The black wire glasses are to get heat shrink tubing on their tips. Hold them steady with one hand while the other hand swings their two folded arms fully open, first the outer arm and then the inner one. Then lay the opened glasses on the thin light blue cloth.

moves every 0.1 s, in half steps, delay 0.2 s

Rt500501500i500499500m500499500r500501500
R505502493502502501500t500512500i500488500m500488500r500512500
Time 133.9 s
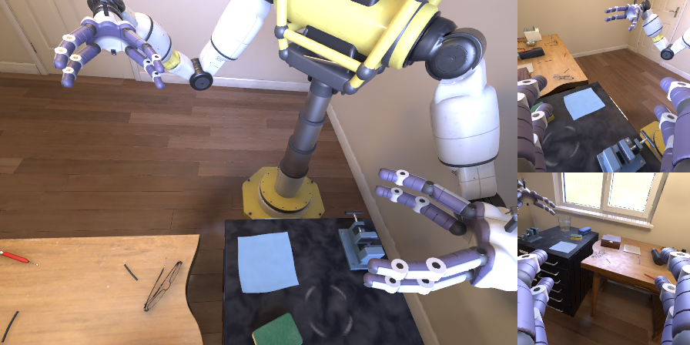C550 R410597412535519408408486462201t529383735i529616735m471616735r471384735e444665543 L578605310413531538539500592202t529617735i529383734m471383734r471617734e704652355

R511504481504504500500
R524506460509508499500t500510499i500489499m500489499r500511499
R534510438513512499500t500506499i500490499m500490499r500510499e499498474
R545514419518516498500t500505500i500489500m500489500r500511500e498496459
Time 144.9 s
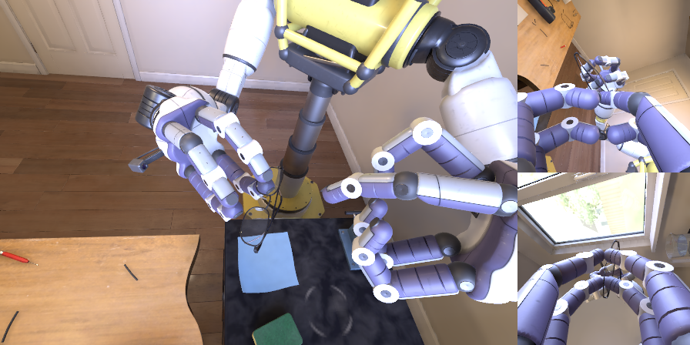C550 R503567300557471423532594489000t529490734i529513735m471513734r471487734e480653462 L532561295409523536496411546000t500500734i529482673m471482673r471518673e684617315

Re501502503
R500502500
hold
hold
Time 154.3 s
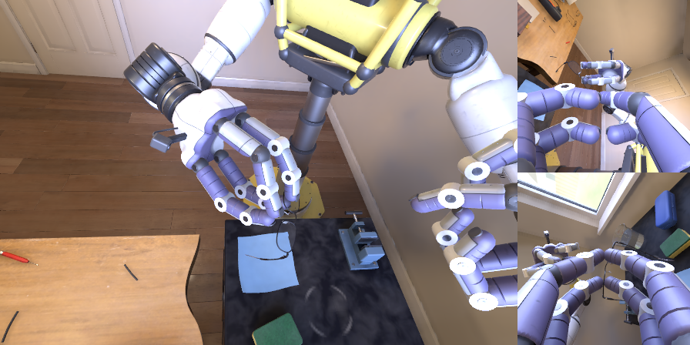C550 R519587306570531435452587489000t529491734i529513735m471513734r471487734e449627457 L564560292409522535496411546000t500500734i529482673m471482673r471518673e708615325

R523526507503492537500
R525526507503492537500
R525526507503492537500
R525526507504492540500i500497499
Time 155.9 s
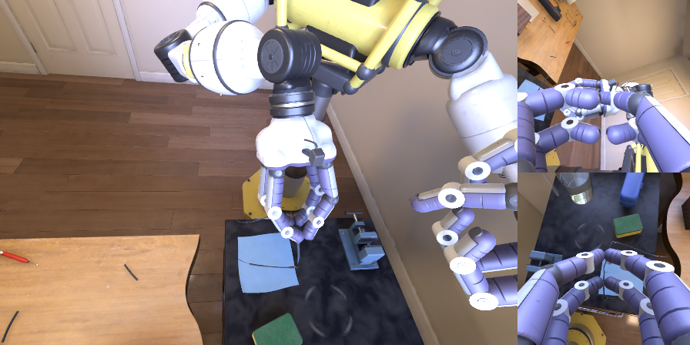C550 R536621313517584449403504475000t529491734i529513735m471513734r471487734e451595439 L564560292409522535496411546000t500500734i529482673m471482673r471518673e708615325

R502564501
R499542502
R499526502
R502510501
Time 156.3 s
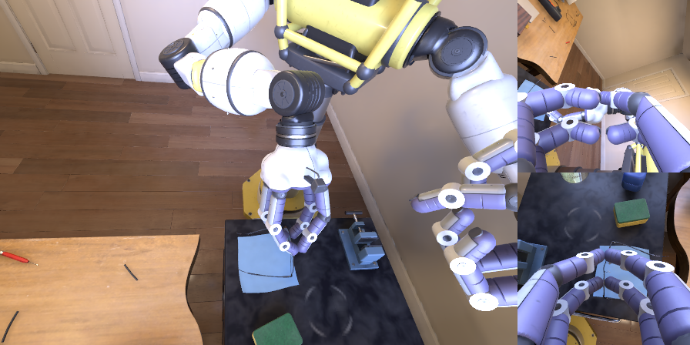C550 R537637313513585450403500474000t529491734i529513735m471513734r471487734e452601441 L564560292409522535496411546000t500500734i529482673m471482673r471518673e708615325

hold
R500500500
hold
hold
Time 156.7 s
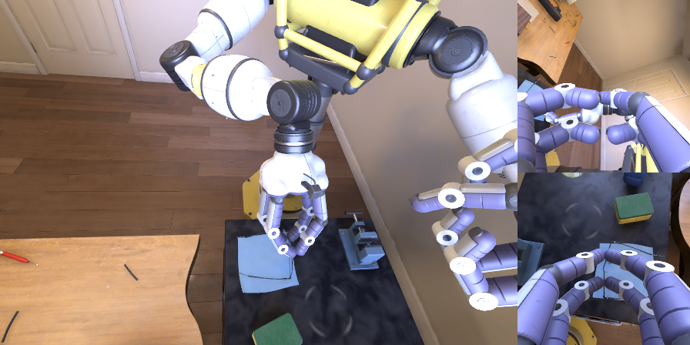C550 R537640313514585450403500474000t529491734i529513735m471513734r471487734e452602441 L564560292409522535496411546000t500500734i529482673m471482673r471518673e708615325

hold
R500510500
R500520500
R500532500
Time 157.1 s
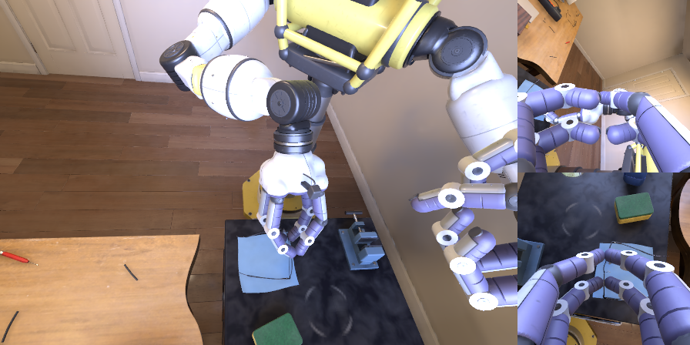C550 R537640313514585450403500474000t529491734i529513735m471513734r471487734e452602441 L564560292409522535496411546000t500500734i529482673m471482673r471518673e708615325

R500534500
R502532501
R500524500
R500516500
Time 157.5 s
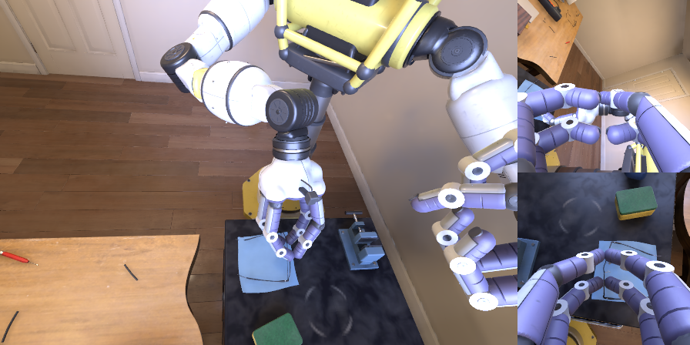C550 R537646313514585450403500474000t529491734i529513735m471513734r471487734e452605442 L564560292409522535496411546000t500500734i529482673m471482673r471518673e708615325

R500510500
hold
hold
hold
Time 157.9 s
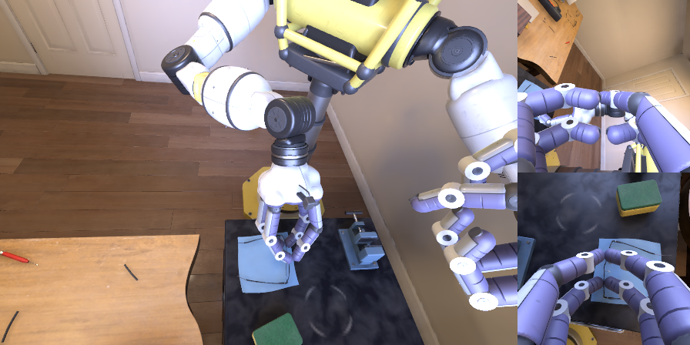C550 R537650313514585450403500474000t529491734i529513735m471513734r471487734e452606443 L564560292409522535496411546000t500500734i529482673m471482673r471518673e708615325

Rt500498500i500501499m500500499r500500499
Rt500481502i500517501m500516501r500484501
Rt500472501i500533501m500532501r500468501
Rt500469500i500537501m500537501r500463501
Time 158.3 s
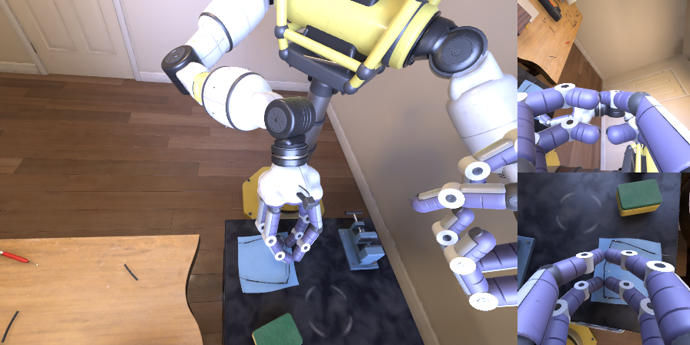C550 R537650313514585450403500474007t529485735i529517734m471516734r471484734e452606443 L564560292409522535496411546000t500500734i529482673m471482673r471518673e708615325

Rt500474499
Ri500511499m500512499r500488499
hold
hold
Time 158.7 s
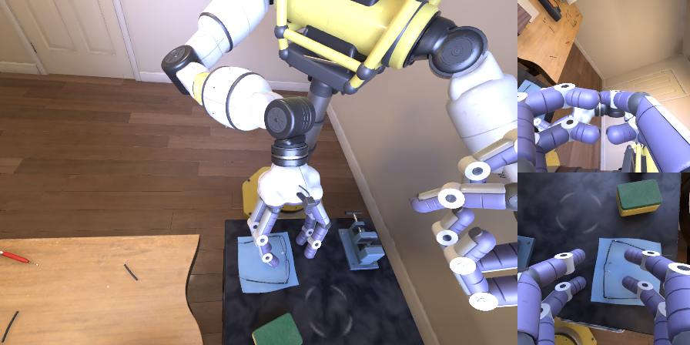C550 R537650313514585450403500474078t529449735i529553735m471552735r471448735e452606443 L564560292409522535496411546000t500500734i529482673m471482673r471518673e708615325

R500496500
R500488500
R499474502e501494496
R499460502
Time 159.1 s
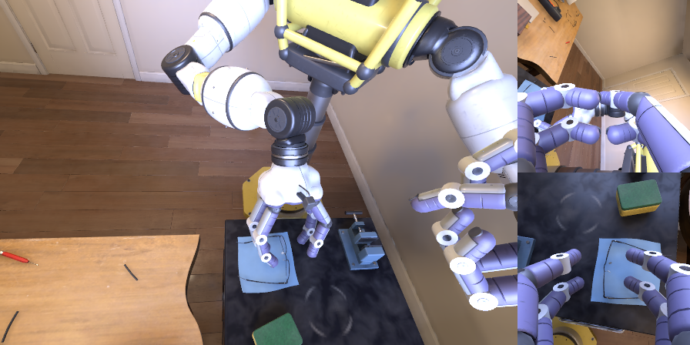C550 R537648313514585450403500474080t529447735i529553735m471553734r471447734e452606443 L564560292409522535496411546000t500500734i529482673m471482673r471518673e708615325

R499444504
R497430507
R496420518
R493414523e487462495
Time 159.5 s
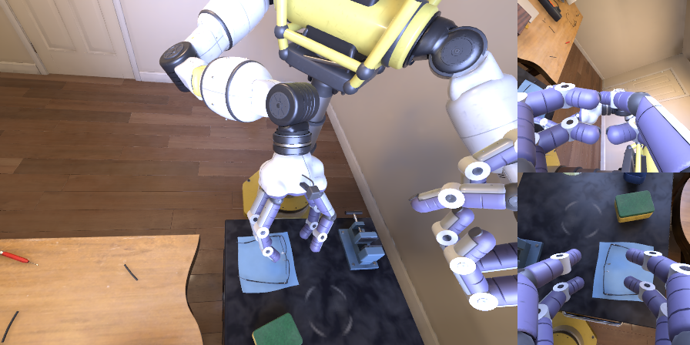C550 R537637314514585449403500474080t529447735i529553735m471553734r471447734e451601441 L564560292409522535496411546000t500500734i529482673m471482673r471518673e708615325

R492412527e487462495
R492416527e487460495
R493434523e491468496
R496454516e495474496
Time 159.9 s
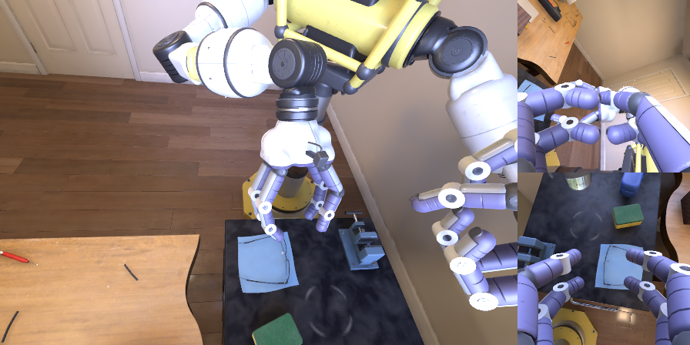C550 R535619320514585449403500474080t529447735i529553735m471553734r471447734e448593441 L564560292409522535496411546000t500500734i529482673m471482673r471518673e708616325

R499476508
hold
hold
hold
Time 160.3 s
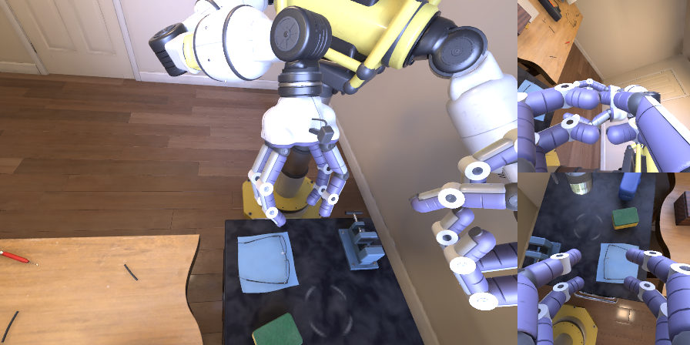C550 R535612322514585450403500474080t529447735i529553735m471553734r471447734e447589440 L564560292409522535496411546000t500500734i529482673m471482673r471518673e708615325

hold
hold
hold
hold
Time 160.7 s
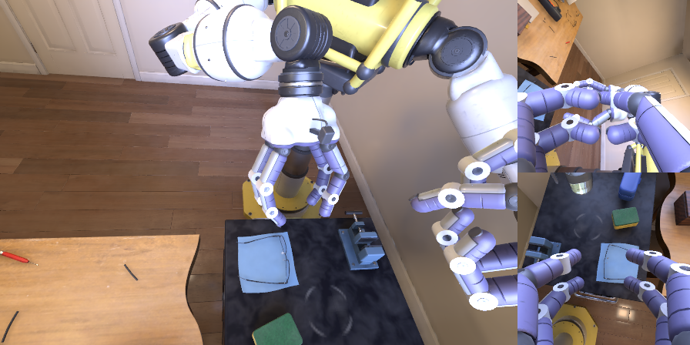C550 R535612322514585450403500474080t529447735i529553735m471553734r471447734e447589440 L564560292409522535496411546000t500500734i529482673m471482673r471518673e708615325

hold
hold
hold
hold
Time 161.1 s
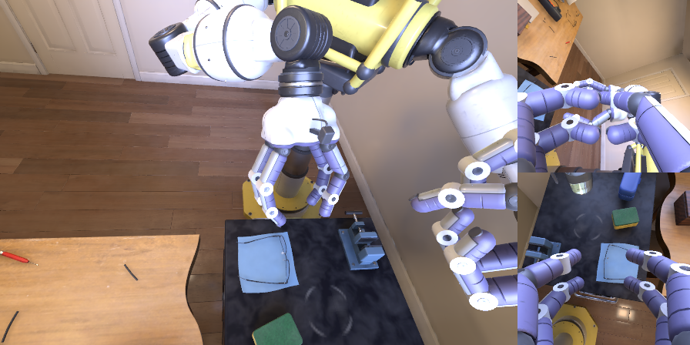C550 R535612322514585450403500474080t529447735i529553735m471553734r471447734e447589440 L564560292409522535496411546000t500500734i529482673m471482673r471518673e708615325

done
